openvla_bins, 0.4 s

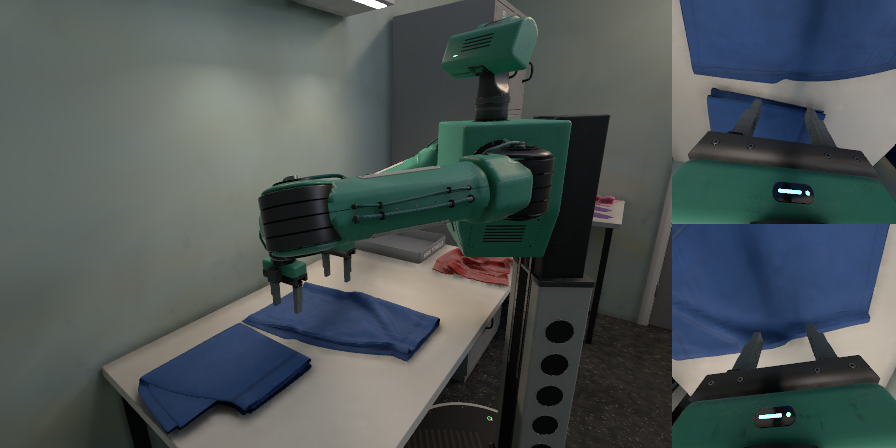R 3 155 1086, 4 96 29, -80 -14 58, 65. L -125 206 916, 3 96 29, 80 14 -58, 65. Base. Camera 572, -4 -96 -29

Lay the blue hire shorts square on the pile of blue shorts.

129 154 136 128 128 128 151 129 153 135 128 128 128 150 128 128 128
